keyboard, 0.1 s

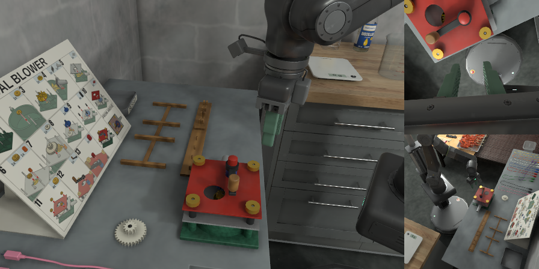R 139 306 469, 0 100 0, 46 0 89, 34. Base. Camera 514, 2 55 83, 100 -3 0

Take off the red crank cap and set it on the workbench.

B 19 8 0.0
